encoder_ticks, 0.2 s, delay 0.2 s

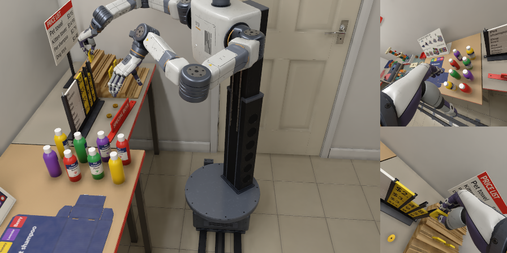R joints 80 82 -80 114 50 -84 67, 497 -489 1096, -8 -14 -99, 80 -60 2, 2, tips 15 36 124, 23 54 126, 6 54 125, -9 40 61, -20 38 55. L joints 89 24 -80 116 56 -98 86, 502 12 1148, 0 0 -100, -100 0 0, 96, tips 15 12 123, 21 -106 124, 4 -106 125, -13 -107 122, -28 -104 102. Torso joints 792. Base. Camera 884 1160 1855, -40 -69 -61, -86 52 -2
2963,2983,1133,3340,2617,1092,2808,2,15,36,124,23,54,126,6,54,125,-9,40,61,-20,38,55,3063,2318,1136,3363,2686,928,3030,96,15,12,123,21,-106,124,4,-106,125,-13,-107,122,-28,-104,102,792,0,0,2048

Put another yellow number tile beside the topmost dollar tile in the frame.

3000,2835,1099,3226,2595,1053,2818,0,18,59,115,21,41,121,5,44,120,-9,40,60,-20,38,55,3064,2317,1137,3365,2687,926,3031,96,15,12,123,21,-106,124,4,-106,125,-13,-107,122,-28,-104,102,792,0,0,2048
